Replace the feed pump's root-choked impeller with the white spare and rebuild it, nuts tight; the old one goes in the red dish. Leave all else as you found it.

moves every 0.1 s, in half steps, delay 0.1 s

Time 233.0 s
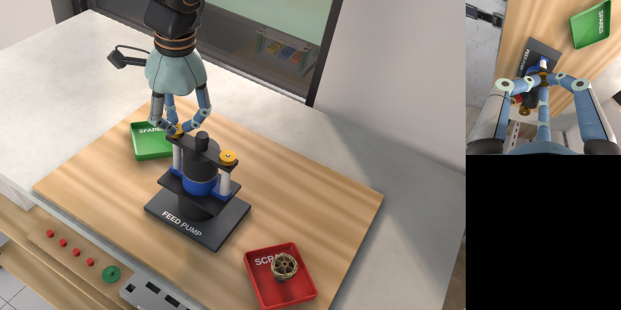C545 R485621386500600500575500566014t500486645i514507645m487508645e433526324

R500508500502620501500
R500508500500620500500
R500508500500620503500
R500508500500620503500
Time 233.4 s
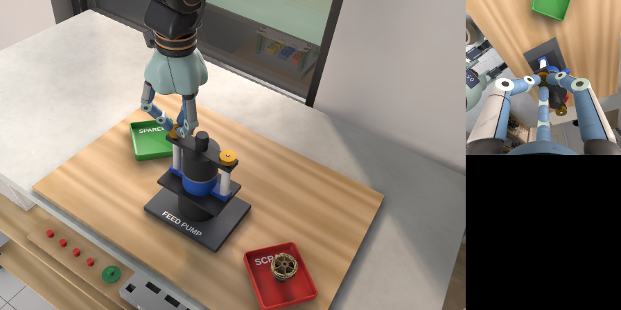C545 R485621386500600500596500471014t500486645i514506645m487508645e433526325

R497508500500620500500
R497508500500620500500
R499508502502620501500
R499508502502620501500
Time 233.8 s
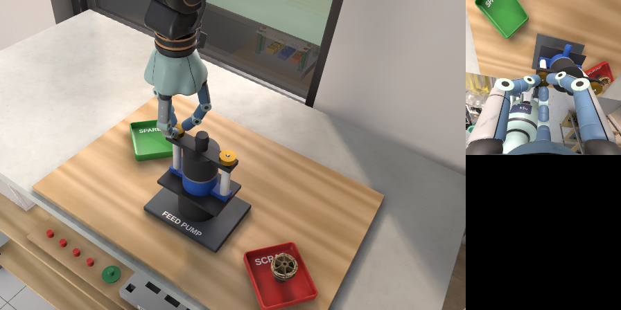C545 R485621386500600500547500412014t500486645i514506645m487508645e433526324

R499508502502618501500
R499508502502618501500
R500508503500612503500
R500508503499570502500
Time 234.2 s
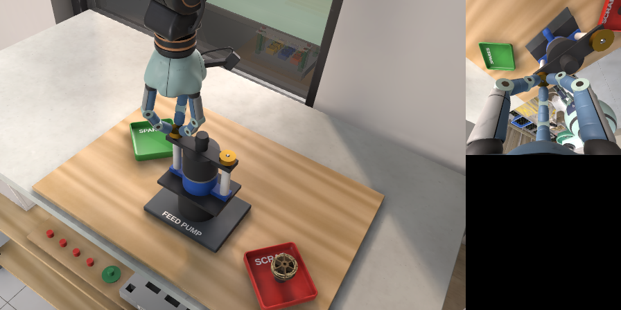C545 R485621386500600500457500410014t500486645i514506645m487508645e433526324

R500508503500526500500
hold
hold
R500498503m508495496
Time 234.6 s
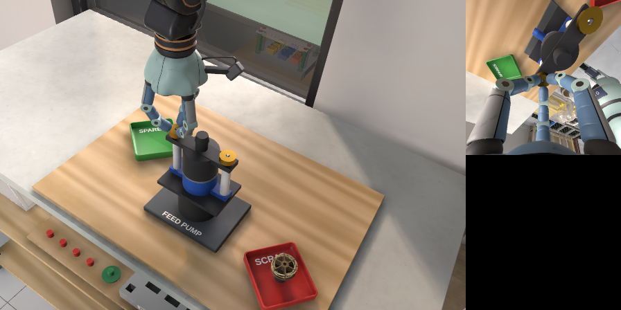C545 R485621386500600500453500412014t500486645i514506645m487508645e433526324

R500488503500492500500t500502499i494498498m505497498
R500488503500450500500t500498501i499501500m501499500
R500492500501406498500t500494502i503502501m497502501
R500498500500386500500
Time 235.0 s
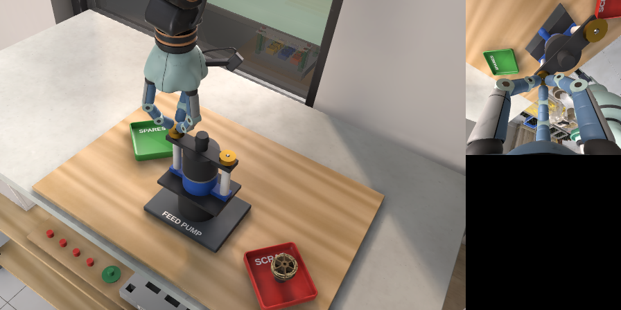C545 R485619386500600500488500401012t500485645i512507645m488507645e432526324

R500500500498382499500m495503502
R500500500498382499500
R500500500500382500500
R500500500500382500500
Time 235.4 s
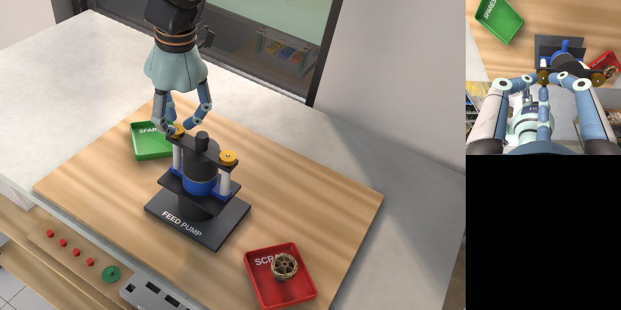C545 R485619386500600500570500428021t500481646i516509646m484510646e432526324

R500500500500382500500
R500500500500380500500
R500500500500382500500
R500500500500382500500
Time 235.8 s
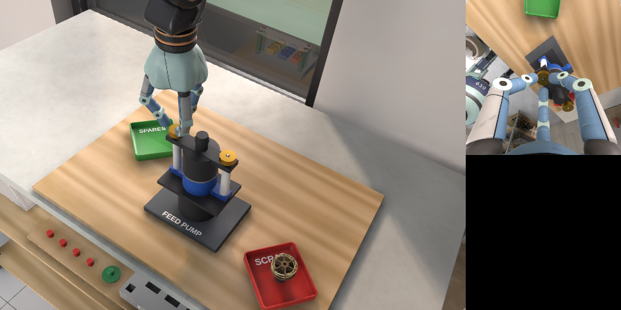C545 R485619386500600500599500510021t500481646i516509646m483510646e432526324

R500500500500384500500
R500500500500382497500
R500500500500382497500
R500500500500380500500
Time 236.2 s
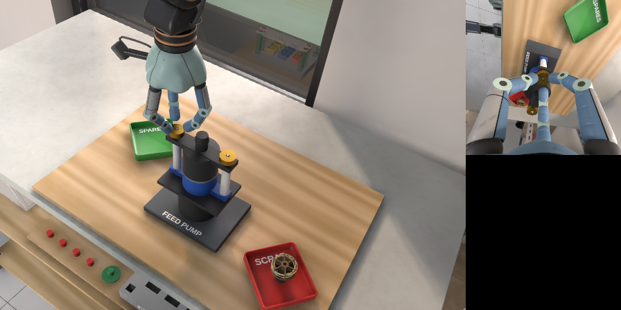C545 R485619386501600500554500584021t500481646i516509646m483510646e432526324

R500500500500382500500
R500500500498382499500
R500500500498382499500
R500500500498380499500
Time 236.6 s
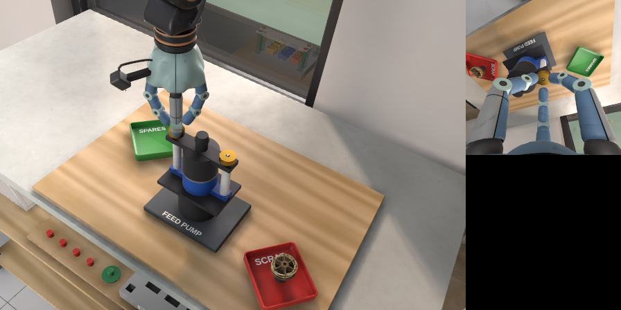C545 R485619386500600500468500595021t500481646i516509646m483510646e432526324

R500500500500382500500
R500500500500382500500
R500500500498382499500
R500500500500382497500
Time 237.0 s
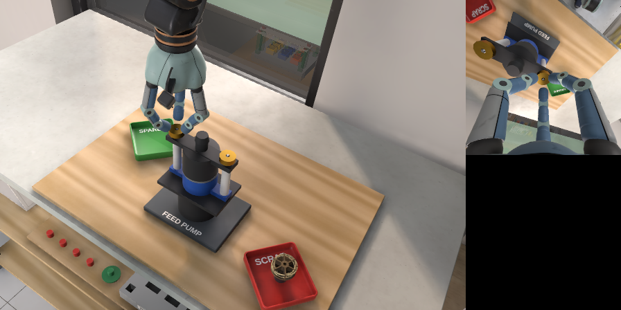C545 R485619386500600500403500524021t500481646i516509646m483510646e432526324

R500500500501380498500
R500500500500382500500
R500500500498390499500
R500500500500432500500
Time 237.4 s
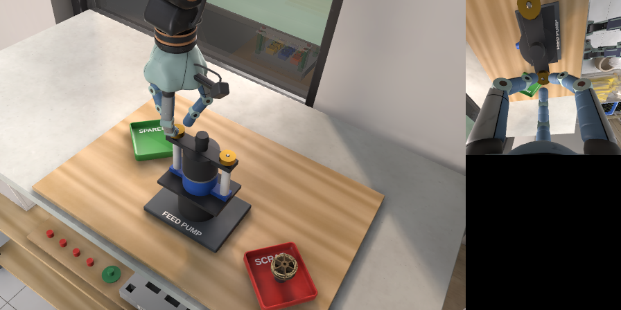C545 R485619386500600500414500450021t500481646i516509646m483510646e432526324

R500500500500476500500
hold
hold
R500510500t500502500i498499499m503498499
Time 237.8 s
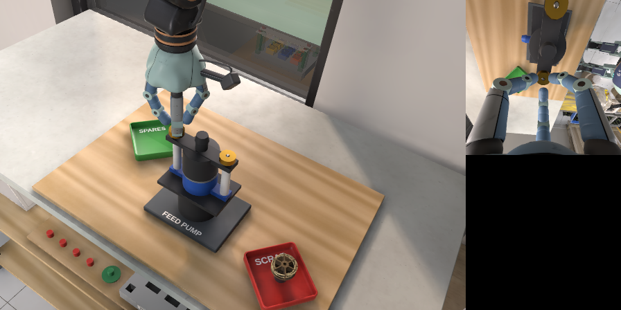C545 R485619386500600500420500441021t500481646i516509646m483510646e432526324

R500520500500510500500t500505498i493496497m507496497
R500516500500550500500t500501499i498499499m502499499
R500506500500594500500t500503499i495497498m505497498
R502506501502614501500t500503499i494497498m505496498
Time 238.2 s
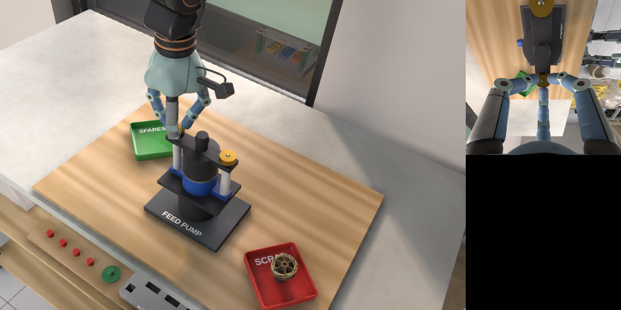C545 R485621386500600500404500473018t500483645i515507645m485509646e432526324

R502506501502620501500
R502506501499622502500
R502508501499622502500t500503499i493497497m506496497
R502508501500620500500t500504499i492497497m507495497
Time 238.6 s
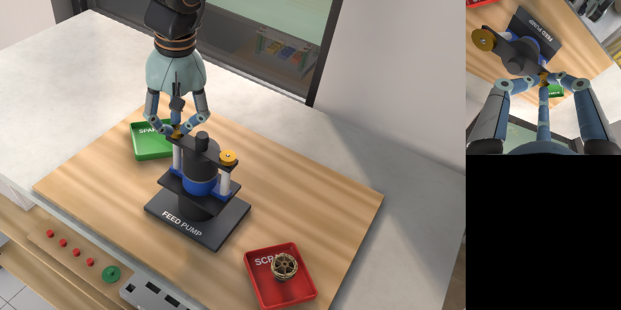C545 R485621386500600500419500559015t500485645i515506645m487509645e433526325

R500508500502620501500t500504498i490497496m507495496
R501508498502618501500t500504498m508494496
R503508500499618502500
R500508500499620502500
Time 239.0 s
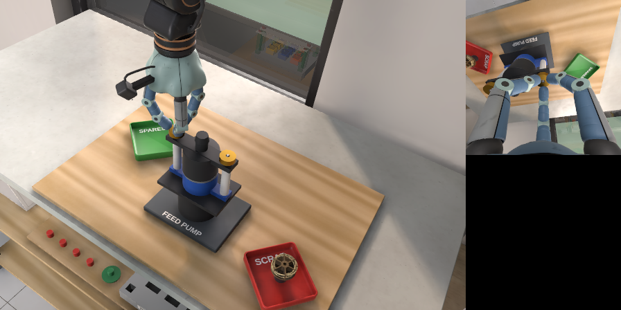C545 R485621386500600500495500600014t500486644i514506645m487508645e433526325

R500508500502620501500
R501508498502620501500
R501508498499620502500
R500508500499620502500
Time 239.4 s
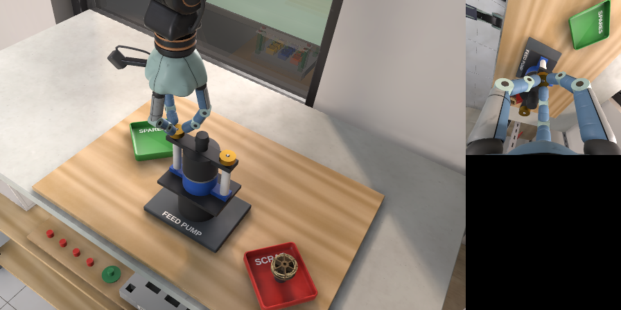C545 R485621386500600500582500557014t500486644i514506645m487508645e433526325

R500508500502620501500
R498508499502620501500
R498508499500620503500
R500508500500620503500
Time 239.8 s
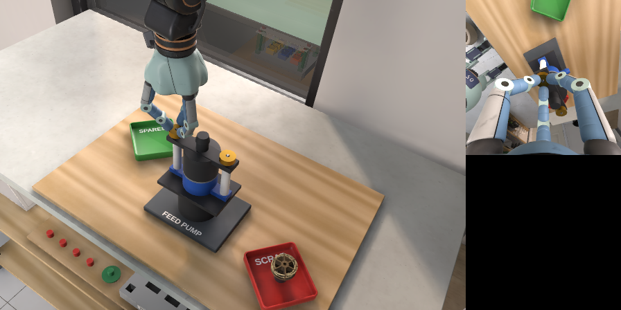C545 R485621386500600500598500482014t500486644i514506645m487508645e433526324

R499508502499620502500
R499508502500622500500
R499508502502620501500
R499508502502620501500
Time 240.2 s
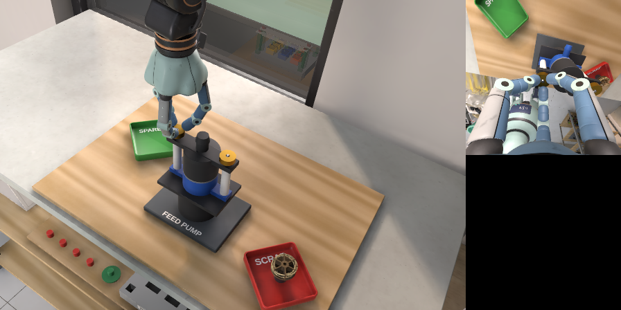C545 R485621386500600500547500412014t500486644i514506645m487508645e433526324

R499508502502620501500
R499508502502620501500
R499508502502614501500
R500508503499572502500
